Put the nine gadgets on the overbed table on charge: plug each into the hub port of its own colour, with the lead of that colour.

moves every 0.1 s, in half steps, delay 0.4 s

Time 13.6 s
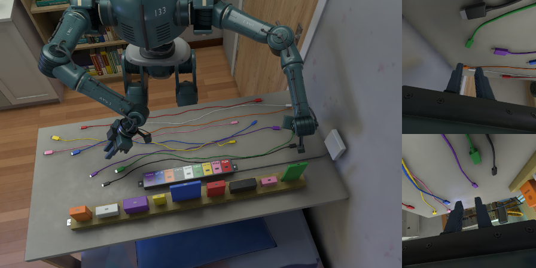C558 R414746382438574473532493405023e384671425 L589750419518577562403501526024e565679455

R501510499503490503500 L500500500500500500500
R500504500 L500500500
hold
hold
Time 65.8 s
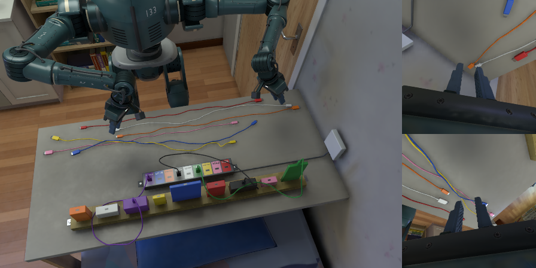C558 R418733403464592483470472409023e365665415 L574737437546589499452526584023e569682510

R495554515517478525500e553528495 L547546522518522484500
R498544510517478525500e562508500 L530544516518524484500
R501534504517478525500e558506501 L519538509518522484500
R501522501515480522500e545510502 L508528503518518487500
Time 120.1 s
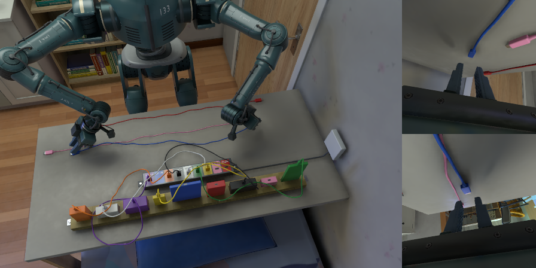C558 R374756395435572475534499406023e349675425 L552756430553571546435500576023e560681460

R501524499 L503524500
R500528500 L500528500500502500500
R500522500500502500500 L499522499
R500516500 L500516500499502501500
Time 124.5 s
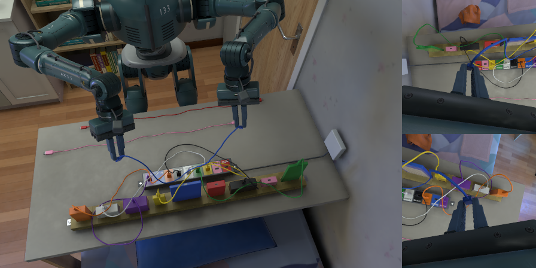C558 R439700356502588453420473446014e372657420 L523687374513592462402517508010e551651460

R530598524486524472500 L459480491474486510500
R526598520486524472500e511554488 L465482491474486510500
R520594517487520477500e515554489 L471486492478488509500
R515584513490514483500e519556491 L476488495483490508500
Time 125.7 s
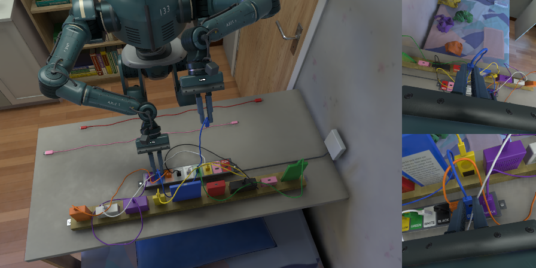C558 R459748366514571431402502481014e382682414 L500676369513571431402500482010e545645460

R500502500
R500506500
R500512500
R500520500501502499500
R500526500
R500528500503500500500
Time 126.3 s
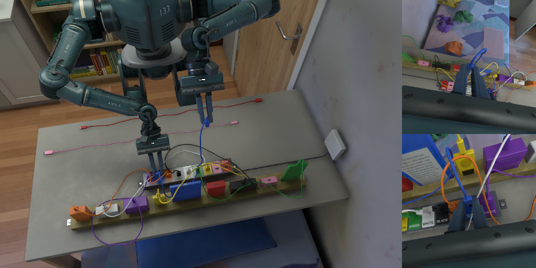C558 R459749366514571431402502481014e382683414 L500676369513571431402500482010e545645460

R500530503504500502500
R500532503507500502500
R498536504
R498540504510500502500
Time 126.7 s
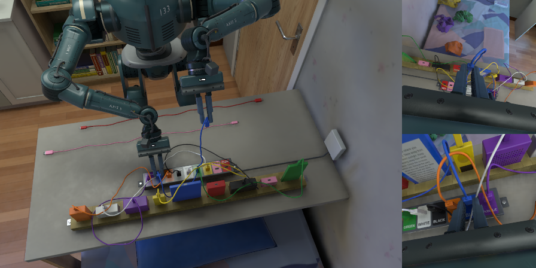C558 R459753366514571431402502482014e382686413 L500676369513571431402500482010e545645460

R498544504e506508500
hold
hold
hold
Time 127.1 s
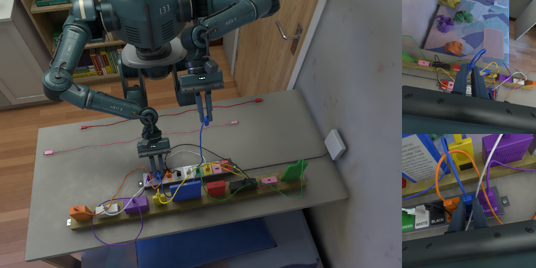C558 R459754366514571431402502482014e383688414 L500675370513571431402500482010e545645460

hold
R500524503
R500506503511498501510
R500502503510498502509
hold
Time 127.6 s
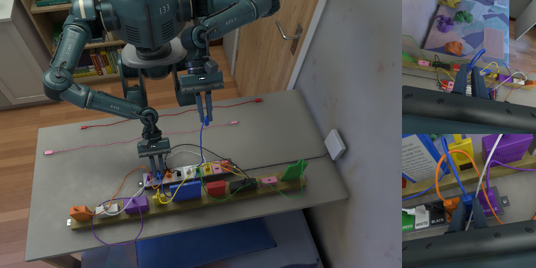C558 R459754366514571431402502483014e383687413 L500675370513571431402500482010e545645460

hold
hold
hold
R500498500
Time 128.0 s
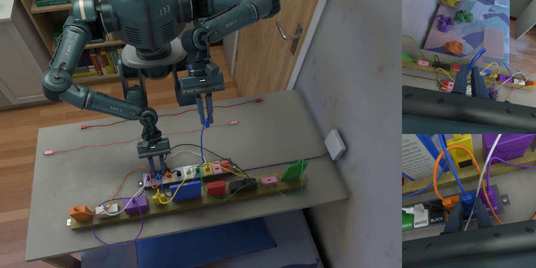C558 R459755366514574434402502482023e383686413 L500676369513571431402500482010e545645460

R498492510
R495484521 L499502499
R491466538 L492508497
R486448550e479464503 L485516495
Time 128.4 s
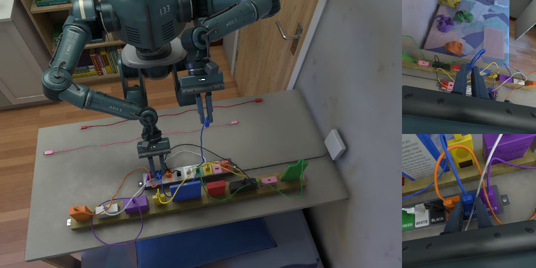C558 R459754366514575435402502482023e383686413 L500675369513571431402500482010e545645460

R483426553e476450506 L471530489
R481410550504500502500e468442510 L458544481
R471404542507500502500e462442515 L450558472
R460404533507500502500e451442520 L445562466
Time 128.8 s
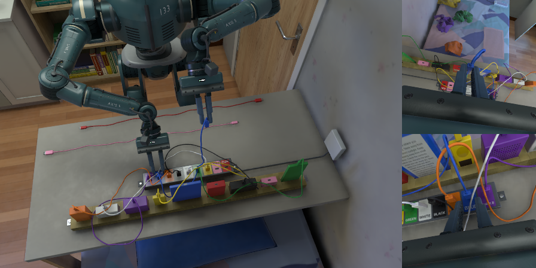C558 R458750370514575435402502482023e380684414 L500676368513571431402500482010e545645459

R436420525508500503500 L447570462
R414438516508500503500 L458572457
R409464507508500503500 L476572449
R416482503508500503500 L494570446e467540470
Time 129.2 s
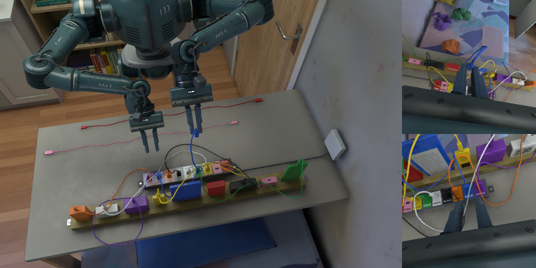C558 R454732381513576436402502482023e373672416 L492685364513571431402500481010e539647454

R439492498506500503500 L505572455e477538478
R463498498506500503500 L506570471e488538484
R483502499 L505562485e495534488
R494500500 L505550493e499524493
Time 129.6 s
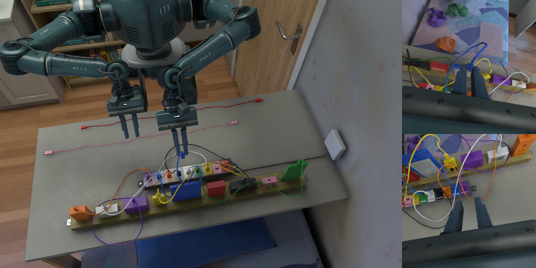C558 R437718385512580441402501481023e356665423 L483700355513571431402500481010e529655445

L503534497
L500520500
hold
hold
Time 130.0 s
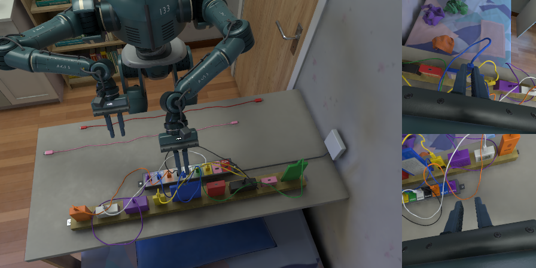C558 R428717385511582444402500481023e348666428 L483715348513571431402500482010e526663441

hold
L501506501
L500514500
L500522500
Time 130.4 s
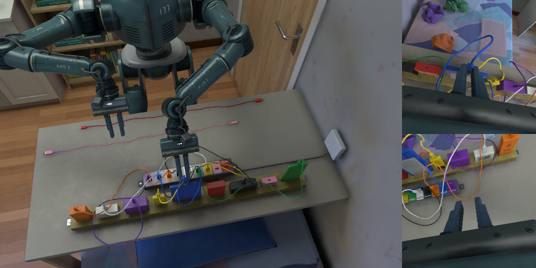C558 R428717385511582444402500481023e348666428 L484720348513571431402500482010e526666440

L500526500
L501528501500498500500
L500530503503498500500
L500532503
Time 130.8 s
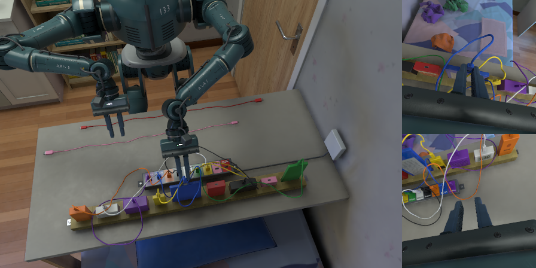C558 R428717385511582444402500481023e348666428 L484722348513571431402500482010e526667440

L500536503507500502500
L500540503
L500542503510500502500
L501544504
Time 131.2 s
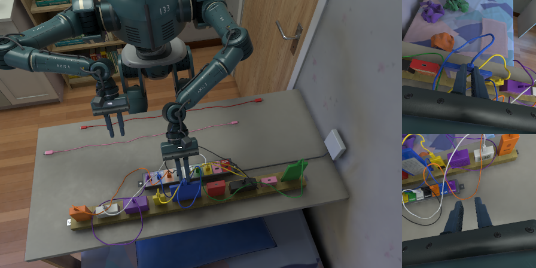C558 R428717385511582444402500481023e348666428 L484726348514570430402500481010e526669439

hold
hold
L500544503
L500540503
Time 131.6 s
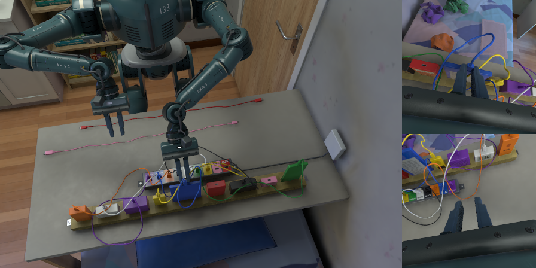C558 R428717386511582444402500481023e348666428 L484726348514569429402500481010e526670439

L500522503
L501504501511500501513e496492501
L503500500
L500498500504500502500
L499496501
hold
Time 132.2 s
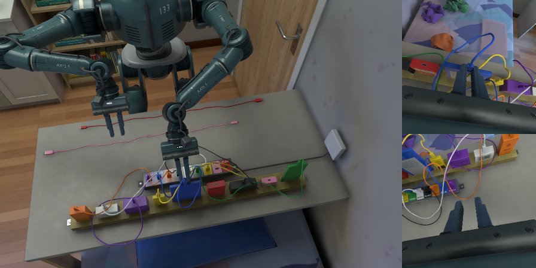C558 R428717386511582444402500481023e348666428 L484726348514570430402500481010e526670439

hold
hold
R493502501503496506500 L498496507
R486504502508490512500 L498490515
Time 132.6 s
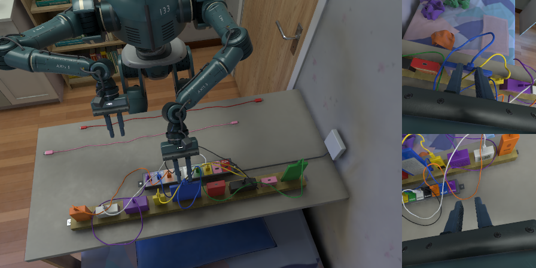C558 R428717385511582444402500481023e348666428 L484726348513573433402500481023e525669439

R473506503512484516500 L497482530
R460508504513480518500e478494517 L494476544501502499500
R450510508515480519500 L495468554506506495500
R446512509515480519500 L498464561513512491500
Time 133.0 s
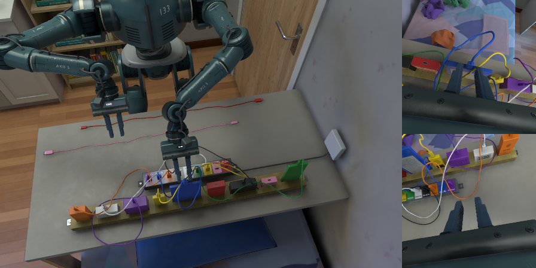C558 R427717385510583445402498479023e348666428 L484725349513573433402500481023e526668439

R444514507516480521500 L510472564520518487500e527462524
R442516507515480522500 L519482566526520484500e529466525
R442516507513482520500 L532494565528522483500e533474527
R443514506515480519500 L540504561526524481500
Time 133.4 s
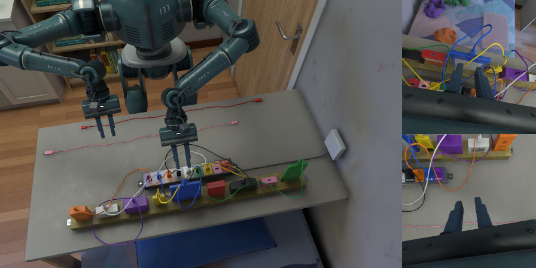C558 R418719386505589455407488464023e344665431 L483719359513574435401503484023e530663442

R444514507516480521500 L544512560526524481500
R443516509515480522500 L544514560528522483500
R444518507513480520500 L545516559528522483500
R443518506515480519500 L545518559526522481500
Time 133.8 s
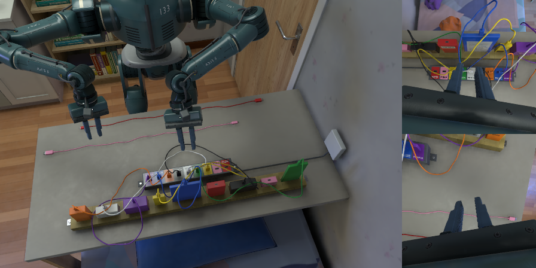C558 R406722388498594465416479449023e338667435 L488716373513584447401516501023e537656448

R444518507516480521500e491498511 L544518557526522481500
R444518507515482522500 L545518556526522481500
R444516507513482520500 L547520555526522481500
R444520507515480519500 L545520556526522481500e519496518
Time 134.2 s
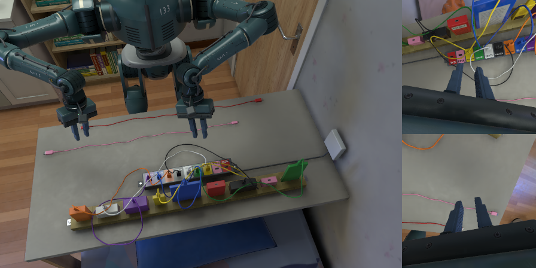C558 R393726389488596474429474434023e334669439 L497719386516591462406526522023e545655453

R444522507515480519500 L544520555526522481500e515494516
R447522507515480522500 L544522555526522481500
R449522506515480522500 L544526555528522483500
R449524506513480520500 L543528553528522483500
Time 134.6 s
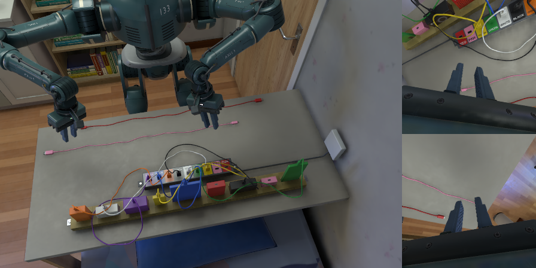C558 R381730391477596482444472422023e332669441 L507723399524594476416532544023e550655458

R449526506515480519500 L541532552526522481500
R449530506515480519500 L540536550525522483500
R452532506513480520500 L540540547525522483500
R453532508513480520500 L538544544526522481500e500510494
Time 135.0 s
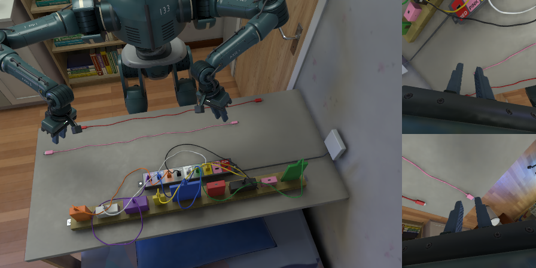C558 R370735392464593488461474412023e330671443 L517728411533594491429531563023e554655461

R457536506513480520500 L532552541526522481500e492514485
R460540504513480520500 L528558537526522481500e488520478
R469542501516480521500 L523558528526522481500
R477542502516480521500 L515556519525522483500e480540466
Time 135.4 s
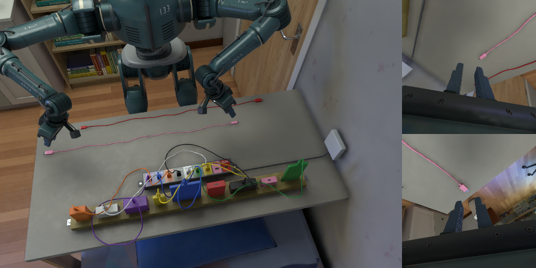C558 R359741394453588491479479405023e328674445 L526736422544590502445526580023e557658462

R486538502513480520500e514518479 L508548512525524483500e482550468
R493530501512482519500e517520480 L504538507525522483500
R499520501512484516500e517510480 L501526501522518485500
R500510500509486513500 L500516500517514490500
